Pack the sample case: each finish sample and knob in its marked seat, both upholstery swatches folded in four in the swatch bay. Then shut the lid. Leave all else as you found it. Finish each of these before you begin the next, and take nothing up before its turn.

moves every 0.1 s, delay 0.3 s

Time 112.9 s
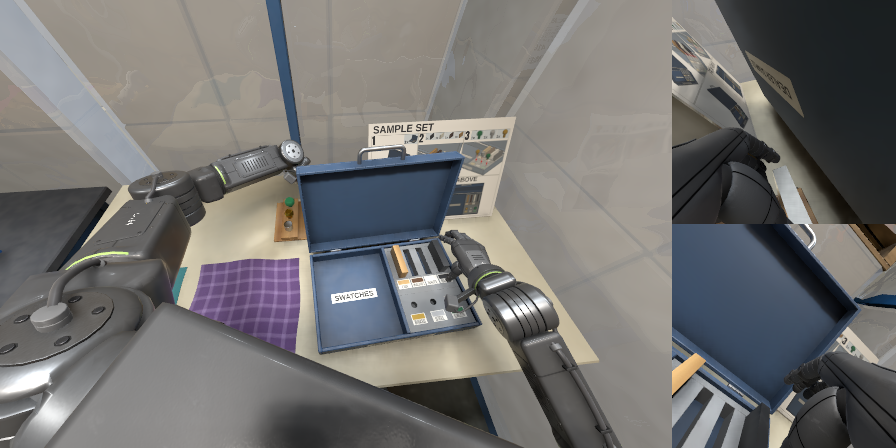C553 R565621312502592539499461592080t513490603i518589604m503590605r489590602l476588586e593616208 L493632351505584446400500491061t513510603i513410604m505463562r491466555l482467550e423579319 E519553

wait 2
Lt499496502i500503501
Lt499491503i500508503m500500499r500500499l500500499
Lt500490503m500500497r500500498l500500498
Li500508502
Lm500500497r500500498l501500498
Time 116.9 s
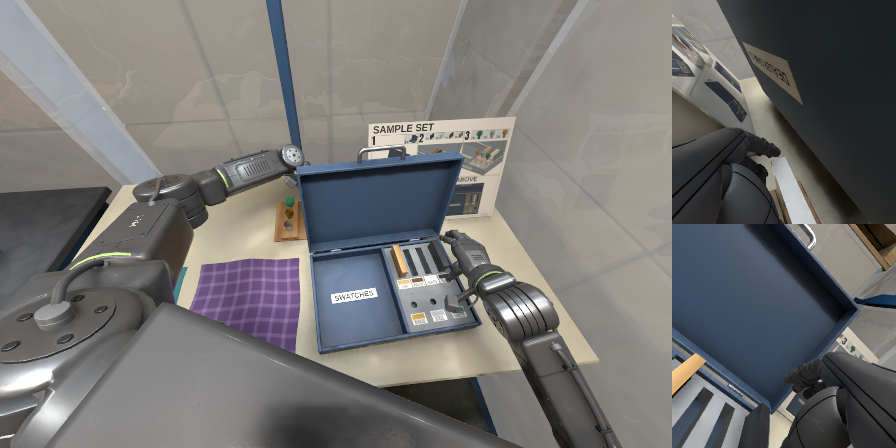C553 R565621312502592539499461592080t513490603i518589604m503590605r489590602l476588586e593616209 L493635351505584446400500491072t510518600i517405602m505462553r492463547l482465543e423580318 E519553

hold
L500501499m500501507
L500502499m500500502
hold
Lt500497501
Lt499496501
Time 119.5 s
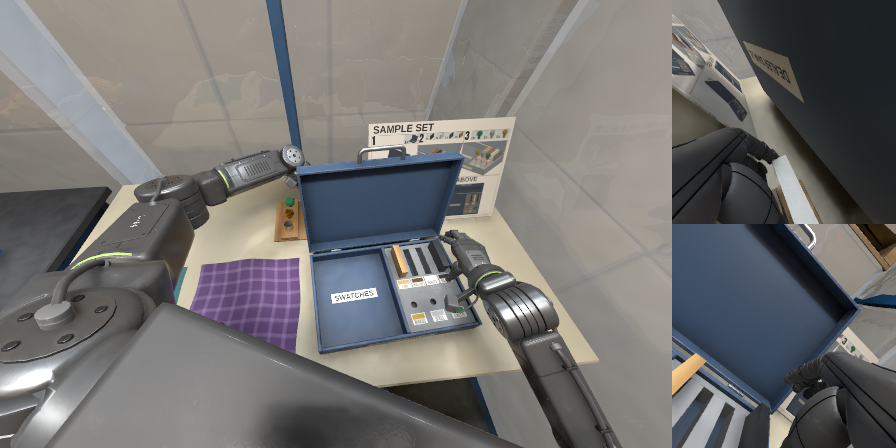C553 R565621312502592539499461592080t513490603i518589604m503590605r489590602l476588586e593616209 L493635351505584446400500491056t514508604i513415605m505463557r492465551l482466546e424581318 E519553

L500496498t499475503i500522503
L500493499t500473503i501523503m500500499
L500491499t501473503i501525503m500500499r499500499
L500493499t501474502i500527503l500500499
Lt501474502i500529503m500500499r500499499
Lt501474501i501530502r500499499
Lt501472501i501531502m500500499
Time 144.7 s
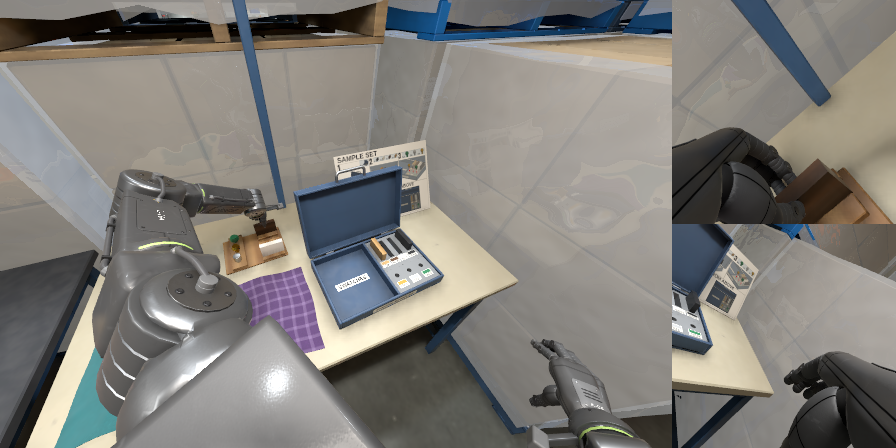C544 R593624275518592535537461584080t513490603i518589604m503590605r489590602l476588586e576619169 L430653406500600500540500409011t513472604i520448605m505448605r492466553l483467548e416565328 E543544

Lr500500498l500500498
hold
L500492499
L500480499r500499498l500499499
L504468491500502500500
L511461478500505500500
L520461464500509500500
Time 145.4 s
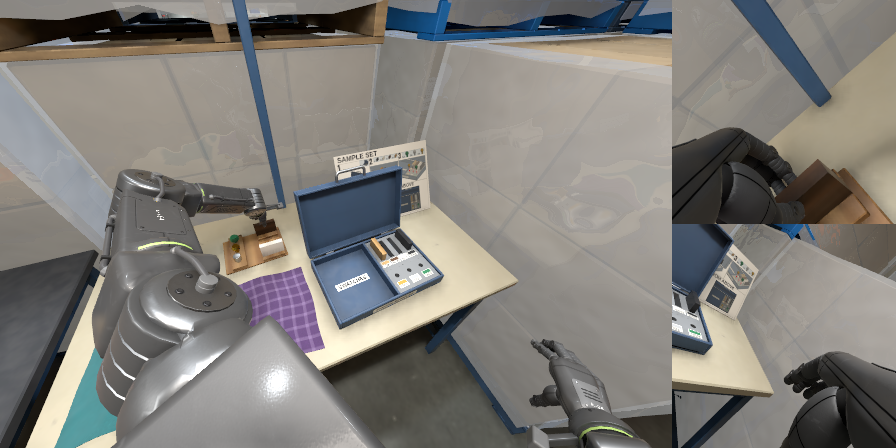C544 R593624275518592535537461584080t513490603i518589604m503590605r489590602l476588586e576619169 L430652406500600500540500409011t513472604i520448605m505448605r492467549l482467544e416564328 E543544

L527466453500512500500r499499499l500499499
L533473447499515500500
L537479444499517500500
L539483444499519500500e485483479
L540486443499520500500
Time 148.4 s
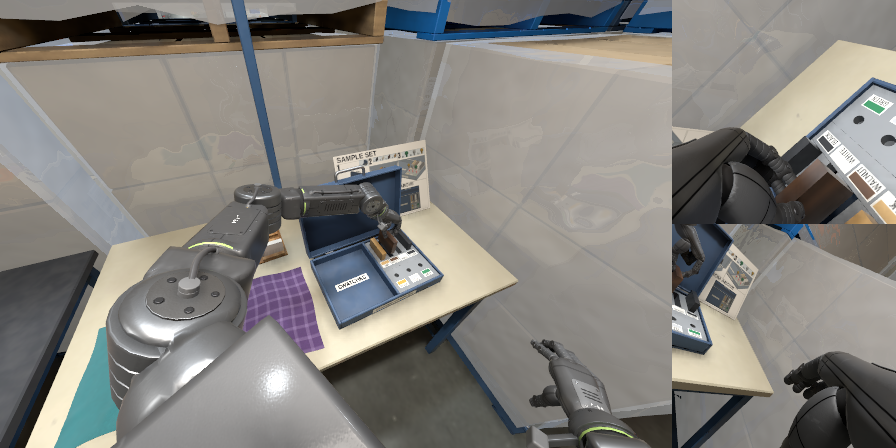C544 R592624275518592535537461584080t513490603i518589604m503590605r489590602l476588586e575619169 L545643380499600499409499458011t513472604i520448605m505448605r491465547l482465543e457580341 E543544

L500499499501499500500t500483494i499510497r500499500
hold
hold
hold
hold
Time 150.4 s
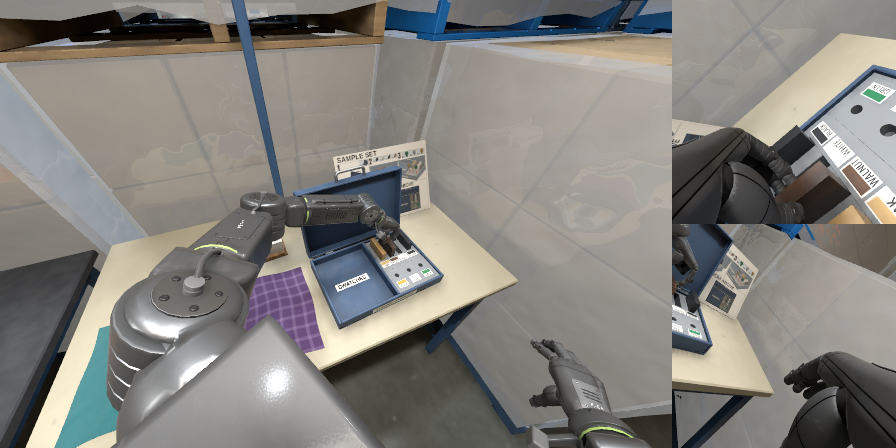C544 R592624275518592535537461584080t513490603i518589604m503590605r489590602l476588586e575619169 L545651381503600499410502456011t512472604i519449605m505448605r491464547l482465543e459584340 E543544

L500504499
hold
L499501499
hold
hold
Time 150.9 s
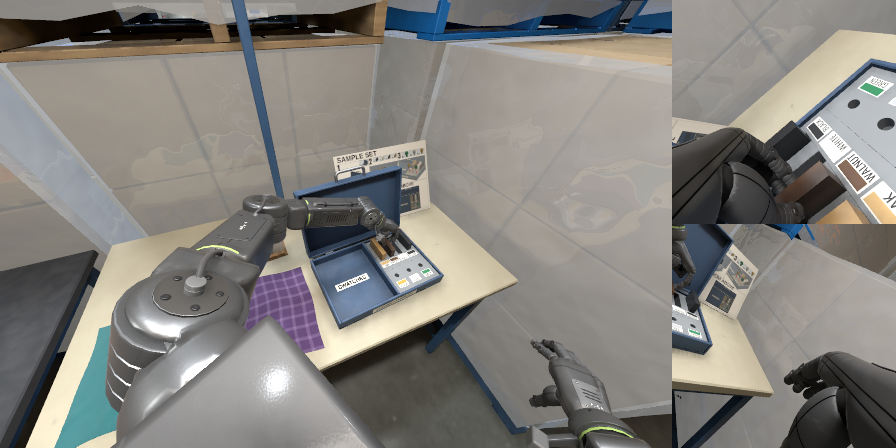C544 R592624275518592535537461584080t513490603i518589604m503590605r489590602l476588586e575619169 L545653381503600499410502456011t512472604i519449605m505448605r491464547l482465543e460586339 E543544

L500499499
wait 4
Lt504482493
hold
hold
Lt503484494i499508497
Lt501493498i500504499m500504499
Lt500501500i500499500m500499500
hold
Lt500501500i500498500m500498500
Lt500502500i500498500m500498500
Lt500503500i500497500m500497500
Li500498500m500498500
Lr500500501l500500501
L498491498500499500500t501501500r500503503l501502502
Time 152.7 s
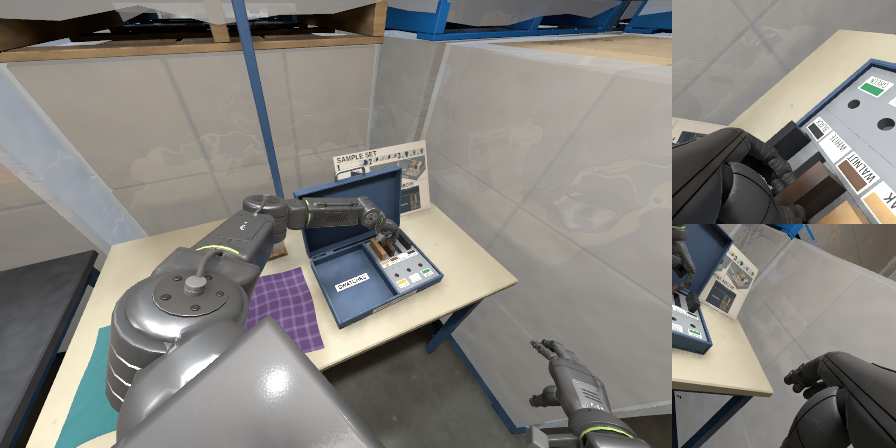C544 R592624275518592535537461584080t513490603i518589604m503590605r489590602l476588586e575619169 L545653381503600499410502456016t512475604i520447605m505446605r491464547l482465543e460586339 E543544

L494480497500498500500r500502505l500502504
L481473491500495500500i500499500r500501503l500501503
L464474482500490500500r500500502l500500502
L450480475500485500500r500500502l500499503
L442486472500481501500
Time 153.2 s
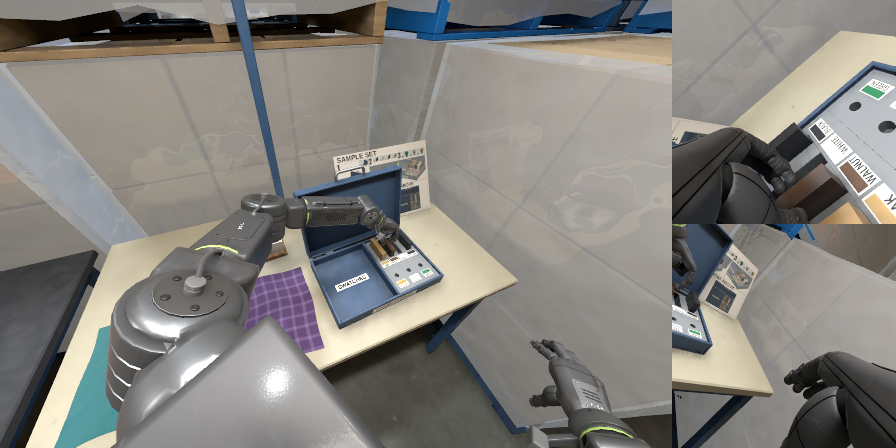C544 R592624275518592535537461584080t513490603i518589604m503590605r489590602l476588586e575619169 L545651381503600499411502455020t512477604i520445605m505444605r492466550l482467545e459584339 E543544

L440490471499479501500r500500502l500500501
L441493471499477501500r500500502l501500501
L444493473499476500500
L446494474499476500500r500500502
L448494475499476500500r500500501l500501501
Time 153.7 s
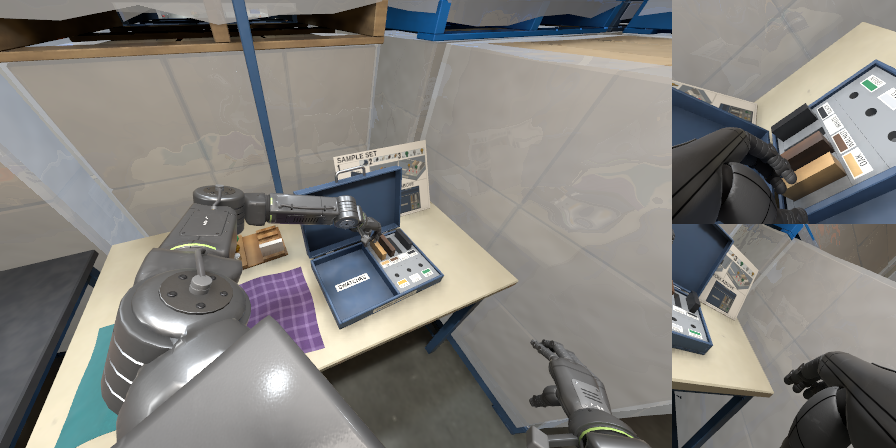C544 R593624275518592535537461584080t513490603i518589604m503590605r489590602l476588586e576619169 L525643372502600500423502437021t513477604i520444605m505444605r492466553l481466549e437578337 E543544

L449494476499476501500
L450494478500476501500
L450494480500476501500
L450495482499476501500
L449495484499476501500
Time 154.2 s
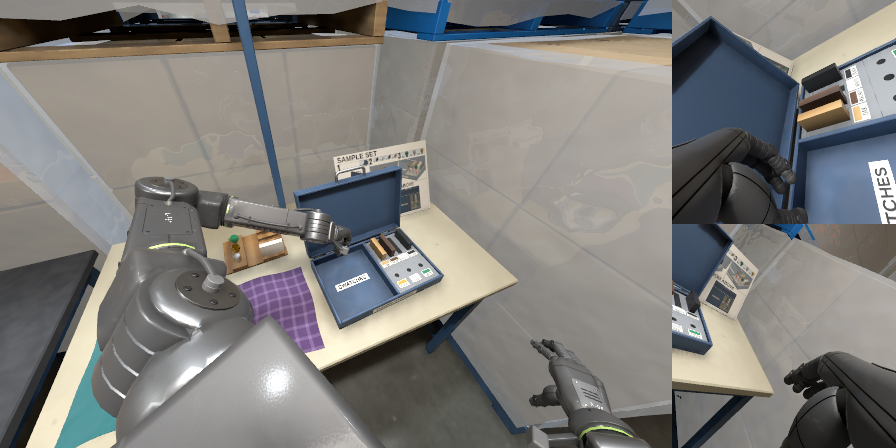C544 R593624275518592535537461584080t513490603i518589604m503590605r489590602l476588586e576619170 L502640361503600500449501414021t513478604i520444605m505444605r492466555l482467550e419568330 E543544

L447497489499476501500
L445498496500476501500
L446500507499476501500
L448501519500476501500e489484487
L449503530500476501500e492491490
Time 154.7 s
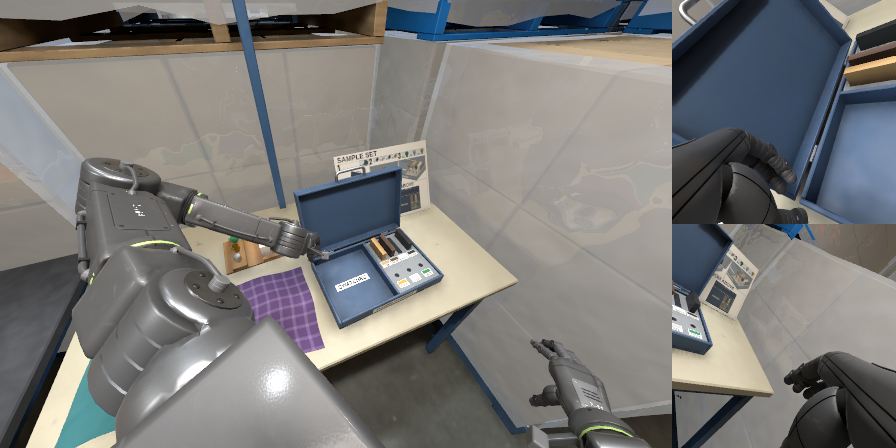C544 R593624275518592535537461584080t513490603i518589604m503590605r489590602l476588586e576619170 L480638355502600501483501402021t513478604i520444605m505444605r492466555l482467550e410556323 E543544

L451505538500477501500e496495495
L451507543499478501500e499499499
L453508545500480501500
L460511539500483501500
L469515530501488501500
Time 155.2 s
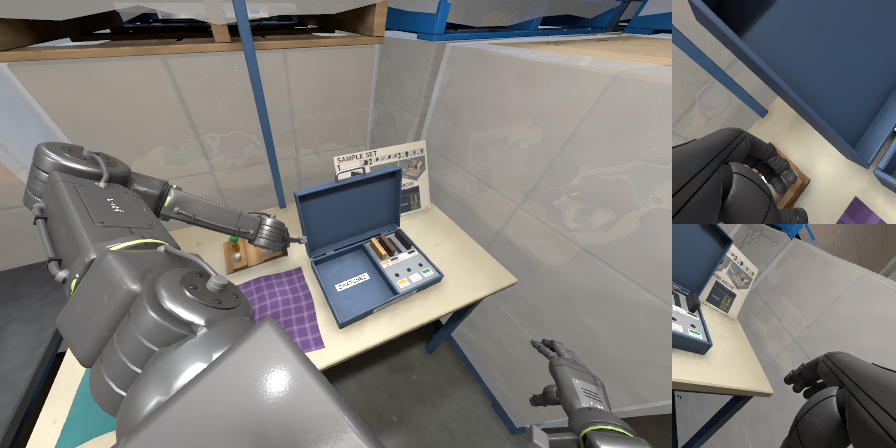C544 R593624276518592535537461584080t513490603i518589604m503590605r489590602l476588586e576619170 L458639364501600500518500402021t513478604i520444605m505444605r492466555l482467550e406549318 E543544

L481513518501493501500
hold
hold
hold
hold
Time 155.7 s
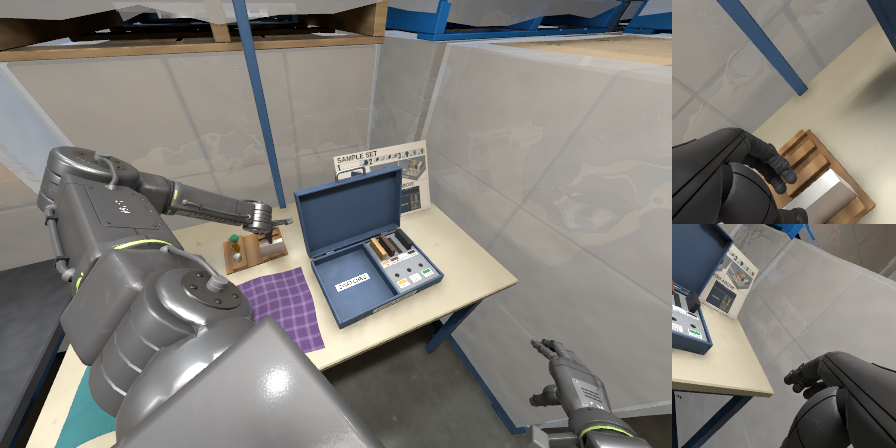C544 R593624275518592535537461584080t513490603i518589604m503590605r489590602l476588586e576619170 L442645380500600500540500408021t513477604i520444605m505444605r492466555l482467550e408551320 E543544

hold
hold
L500505500500501500500
L501511500500502500500
L501515500
L501514499500502500500
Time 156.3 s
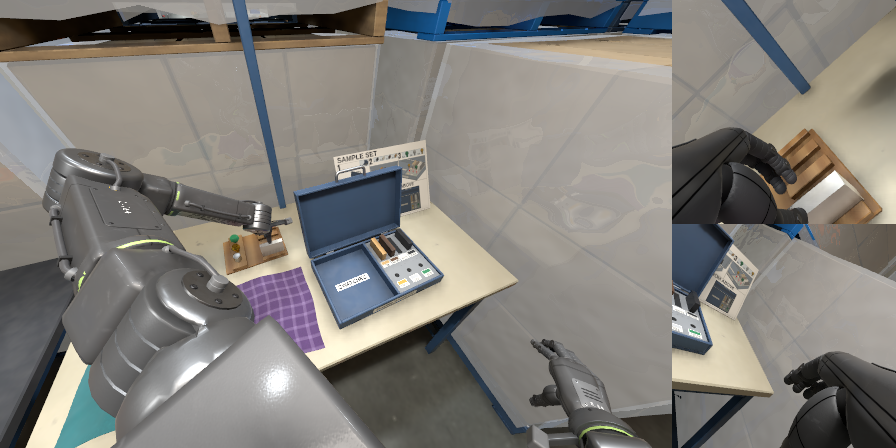C544 R593624275518592535537461584080t513490603i518589604m503590605r489590602l476588586e576619170 L441645380500600500541500409021t513478604i520444605m505444605r492466555l482467550e408552320 E543544

L500512499
L500510499
L500507499
hold
hold
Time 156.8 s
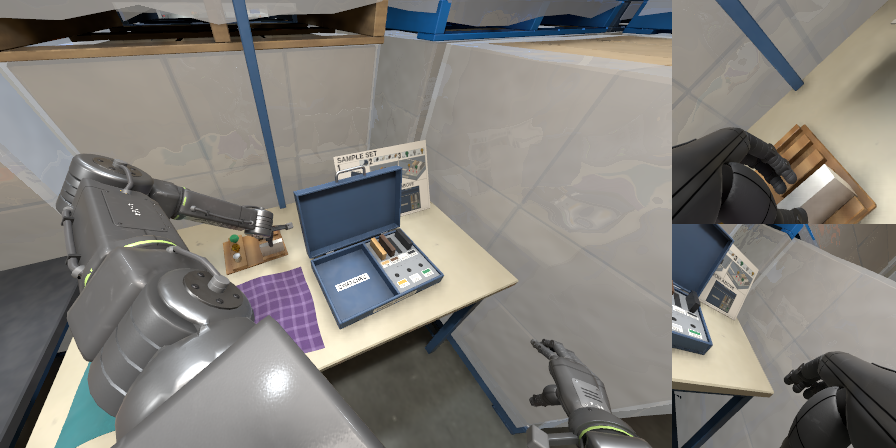C544 R593624275518592535537461584080t513490603i518589604m503590605r489590602l476588586e576619170 L442651381500600500539500408021t513478604i520444605m505444605r492466555l482467550e409555322 E543544

hold
Lt500497500i500502500m500503500
Lt500495500i500505500m500505500
Lm500505500
Lt500496500i500505500m500505500
Lt500501500i500505500m500500499
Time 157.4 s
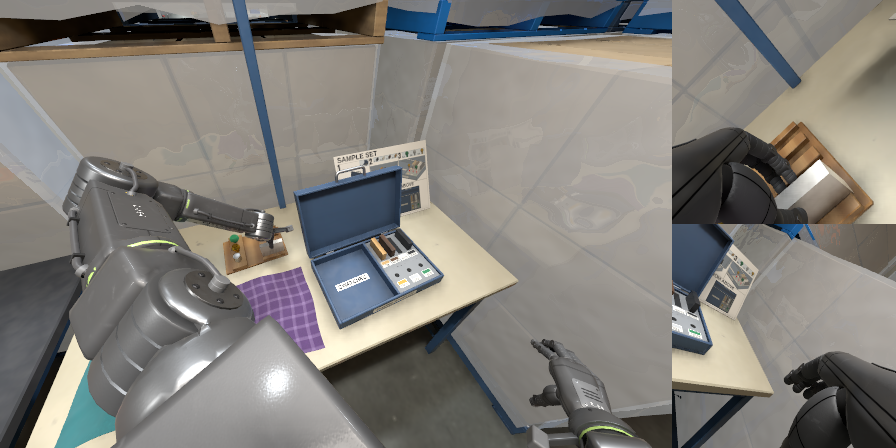C544 R593624275518592535537461584080t513490603i518589604m503590605r489590602l476588586e576619170 L442653381500600500538500408020t513477604i520444605m505445605r492466555l482467550e410556323 E543544

Lt500496499i500502500m500502499
Lt501487496i499504498m500505497r500500498l501500498
Lt502480493i499507497m500509497
Lt502480493i499509497m499509496r500500497
Li499509497m499510496l501500498
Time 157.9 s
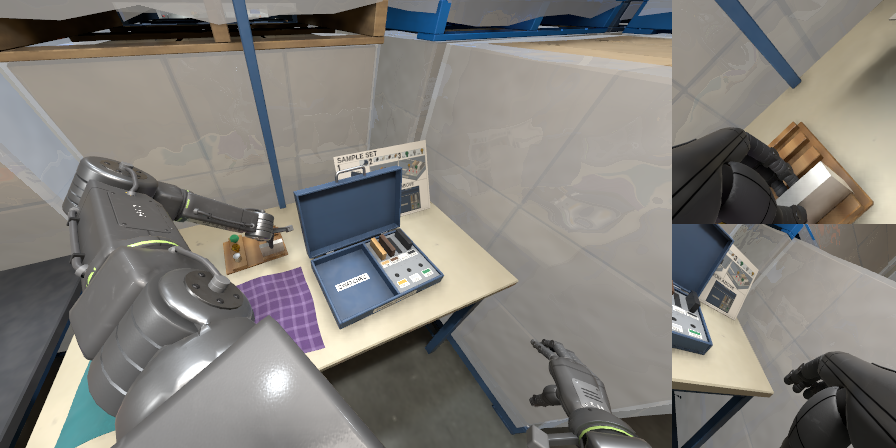C544 R593624275518592535537461584080t513490603i518589604m503590605r489590602l476588586e576619170 L442653381500600500538500408014t513475605i520449606m505449605r492466555l482467550e410556323 E543544

Lr500500498
Lr500500498l500500498
Li498509496r500500498l500500498
hold
Lr500500498l500500498
L500492499
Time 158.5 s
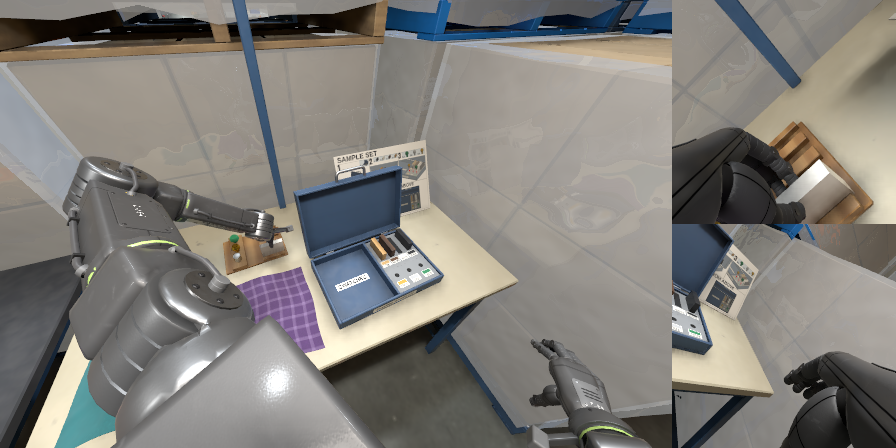C544 R593624275518592535537461584080t513490603i518589604m503590605r489590602l476588586e576619170 L442653381500600500538500408011t513473604i520449605m505449605r492467551l482467546e410556323 E543544

L500480499
L506469492500502500500i499509497r500499499l500499499
L516463481500505500500
L527466468500510500500
L537472458500514500500
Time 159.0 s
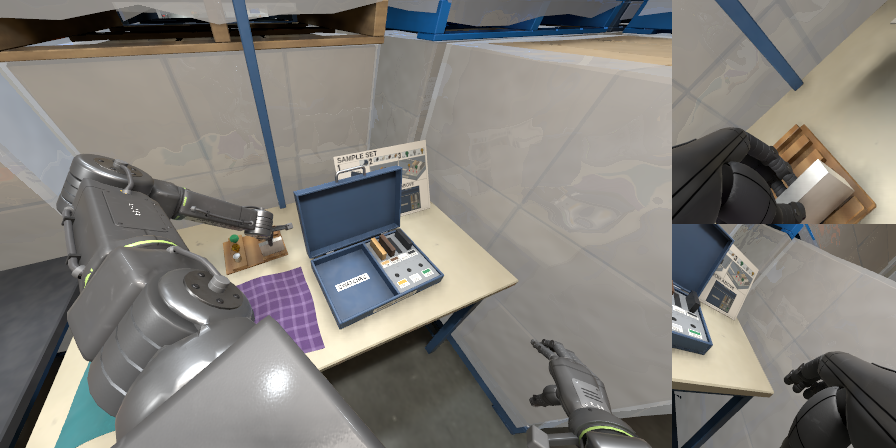C544 R593624275518592535537461584080t513490603i518589604m503590605r489590602l476588586e576619169 L442649381500600500538500408011t513473604i520449605m505450605r492467549l482467544e409555322 E543544

L543478454500517500500r500499499l500499499
L548482453500520500500
L552485459500522500500
L557488467499523499500
L560490480499524499500r499499499
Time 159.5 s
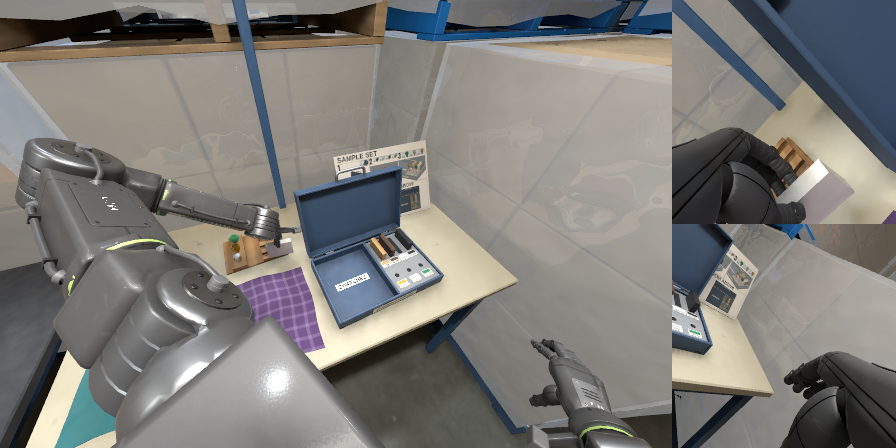C544 R593624276518592535537461584080t513490603i518589604m503590605r489590602l476588586e576619170 L455637366499600501522501402011t513473604i520449605m505449605r492465548l482466543e406547318 E543544

L561493493499524500500
L560495503500524500500
L558497511500524499500
L556497515500523499500
L555498518500523499500
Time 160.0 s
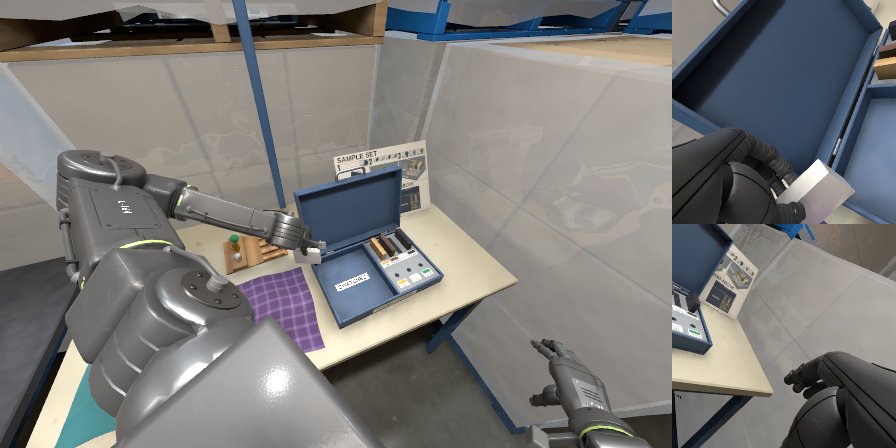C544 R593624276518592535537461584080t513490603i518589604m503590605r489590602l476588586e576619170 L480633357499600500487500401011t513473604i520449605m505449605r491464547l482465543e409553322 E543544

L556498519501524499500
L556499520501524499500e535526519
L557499521501524499500
L557499522501524499500
L559499523501524499500
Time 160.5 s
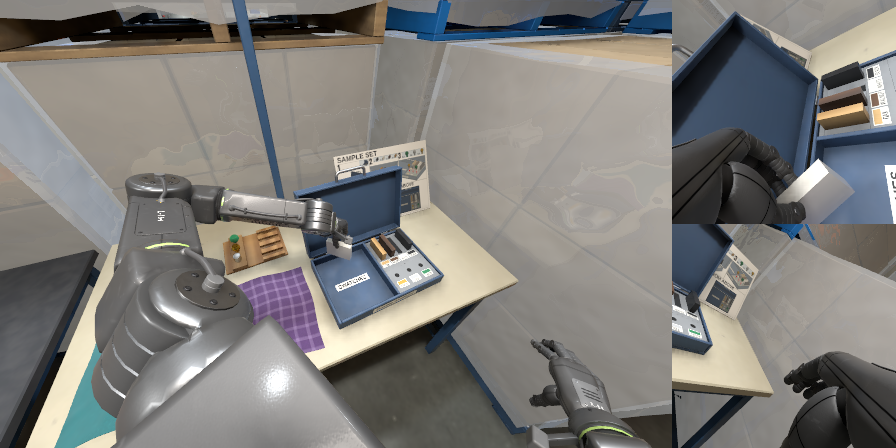C544 R593624275518592535537461584080t513490603i518589604m503590605r489590602l476588586e576619170 L504632363499600500454499411011t513473604i520449605m505449605r491464547l482465543e420567330 E543544

L560499524501523500500
L562500526501522500500
L562501526501521499500
L558507525501519499500
L551516523501517499500
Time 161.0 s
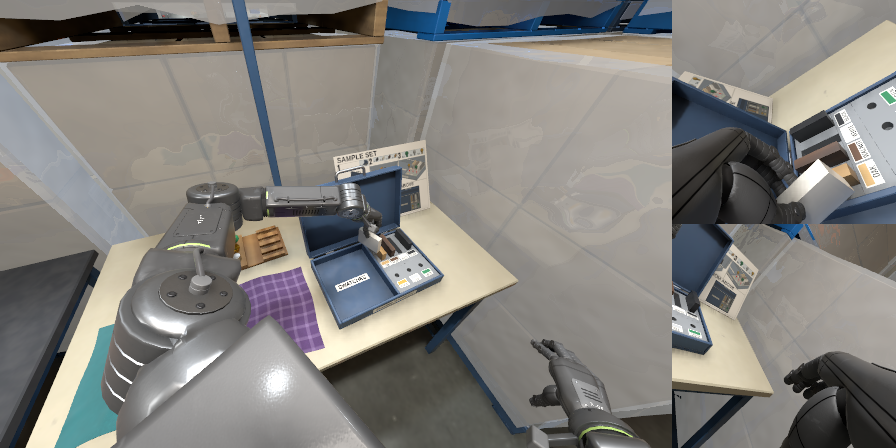C544 R593624275518592535537461584080t513490603i518589604m503590605r489590602l476588586e576619170 L530632373499600500426499433011t513473604i520449605m505449605r491464547l482465543e438577337 E543544

L538524518501513499500
L523530513501510499500
L510527507501506500500
L503517504
L500507501
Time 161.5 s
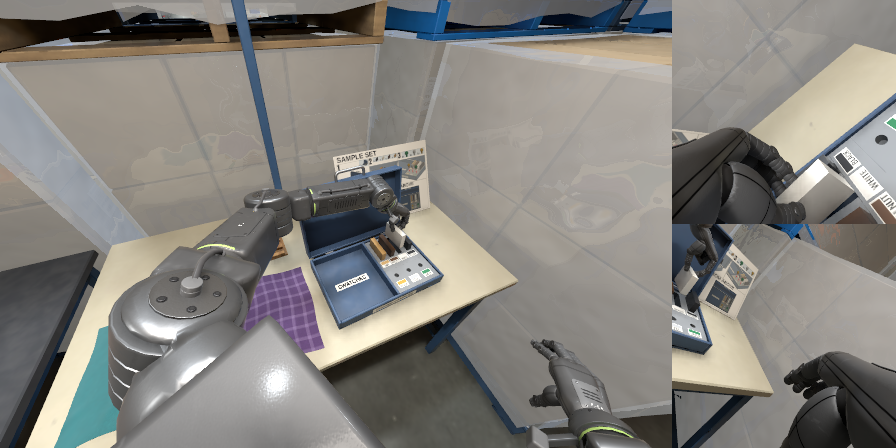C544 R592624275518592535537461584080t513490603i518589604m503590605r489590602l476588586e575619169 L552638383500600500411500455011t513473604i520449605m505449605r491464547l482465543e463583340 E543544

hold
hold
hold
hold
L499501500501501500500
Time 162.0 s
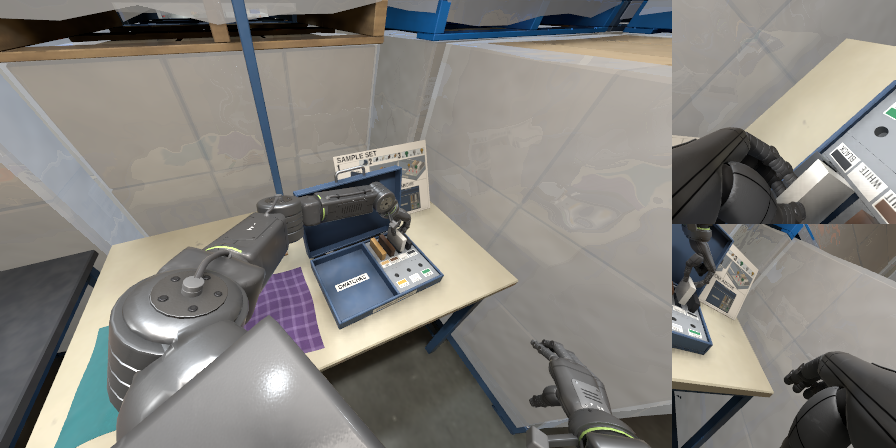C544 R592624275518592535537461584080t513490603i518589604m503590605r489590602l476588586e575619169 L554644385500600500409500458011t513473604i520449605m505449605r491464547l482465543e469586339 E543544

L500503500502502501500
L500505499
L500506499501502501500
L500506499
L500506499
L500506499
L499506499
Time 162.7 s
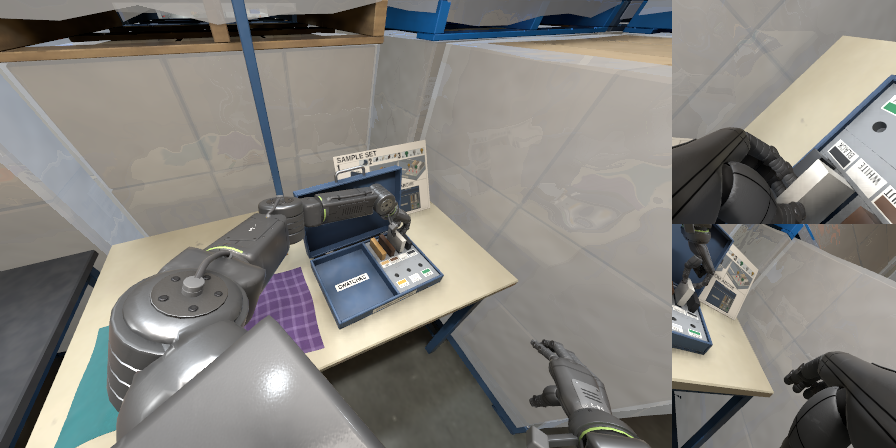C544 R592624275518592535537461584080t513490603i518589604m503590605r489590602l476588586e575619169 L554646385499600502408500460011t513473604i520449605m505449605r491464547l482465543e470586338 E543544

L499506499
L499506499
L499506498
L499506499t501481493i498509497m500510495
L499506499
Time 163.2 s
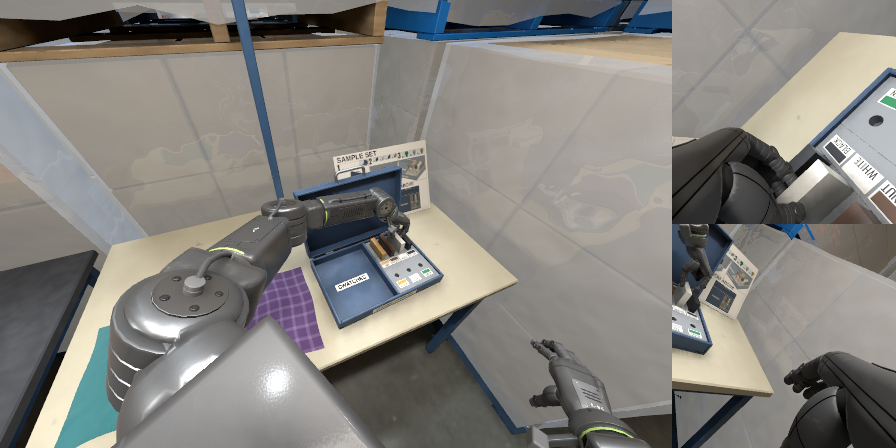C544 R592624275518592535537461584080t513490603i518589604m503590605r489590602l476588586e575619169 L554649385498600502408499461011t513473604i520449605m505449605r491464547l482465543e471588338 E543544

L500506499
L500506499
hold
L499502499
hold
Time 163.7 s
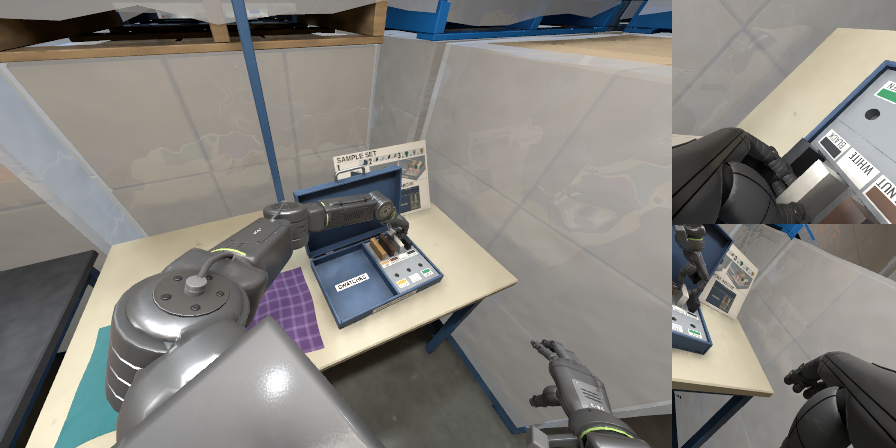C544 R592624275518592535537461584080t513490603i518589604m503590605r489590602l476588586e575619169 L553652385499600502408499461011t513473604i519449605m506450605r491464547l482465543e472589337 E543544

hold
Lt501488496i499506498m499507497
Lt500497499i500501499m500502499
Lt500501500i500499500m500499500
Lt500501500i500498500m500498500
Lt500501500i500498500m500498500
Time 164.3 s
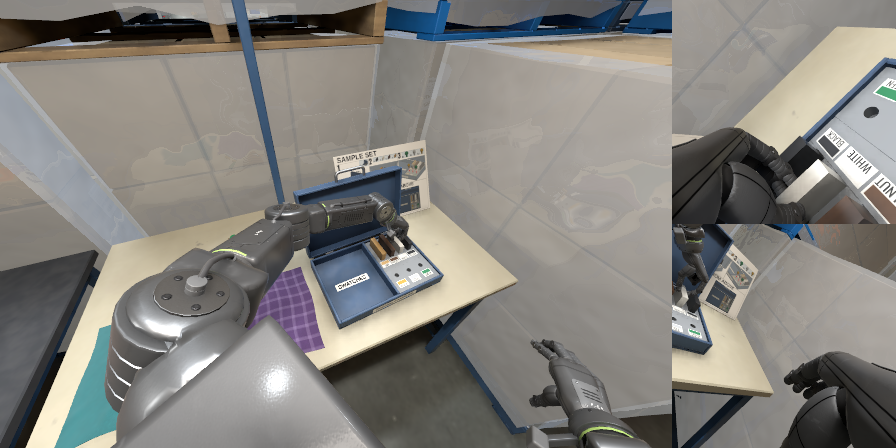C544 R592624275518592535537461584080t513490603i518589604m503590605r489590602l476588586e575619170 L554653385499600502408500461011t513473604i519449605m506450605r491464547l482465543e472590337 E543544

Lt500502500i500497500m500497500
Lt500502500m500496500
Lt500502500m500496501
L499496498m500495501
L496485497e491491505
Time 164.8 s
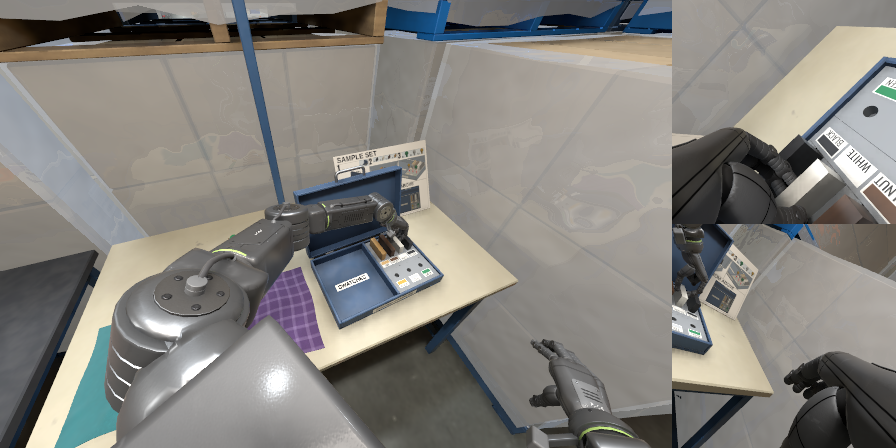C544 R593624275518592535537461584080t513490603i518589604m503590605r489590602l476588586e575619170 L554653385499600502408499461016t513476605i520447605m505448604r491464547l482465543e472590337 E543544

L488475494500499500500m501495501
L470473486500498500500m500498500r500500501l500500501
L453479478500496500500i500499500m500501500r500501505l501502502
L442486472500495500500r500501504l501502504
L438491470499495500500m500501500l500501503
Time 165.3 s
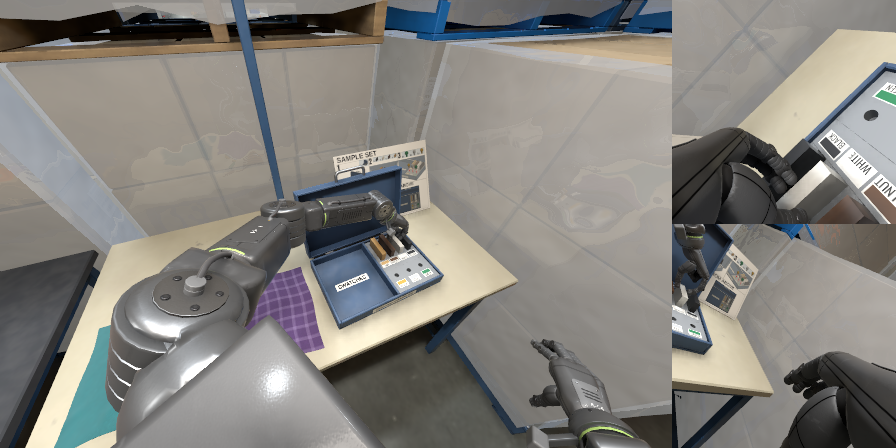C544 R592624275518592535537461584080t513490603i518589604m503590605r489590602l476588586e575619169 L552650384498600502408500460021t513478604i520445605m506443605r491464547l482465543e469587338 E543544

L437494470499495500500r500502503l500500502
L437495470498494500500l500500503
L437495470499493500500r500501503
L437495470499493500500
L437495470499493500500l500500501
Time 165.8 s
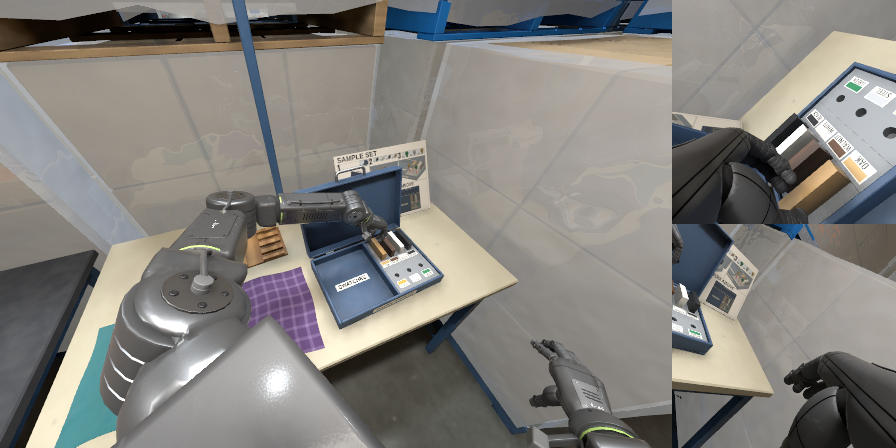C544 R593624275518592535537461584080t513490603i518589604m503590605r489590602l476588586e576619169 L530644374499600503411500454021t513478605i520444605m506444605r491466552l482467546e442581337 E543544

L437496470499493500500r500499501
L438495471499492500500l501500501
L437495471499492500500
L436496473499492500500
L435497478499492500500e476457471
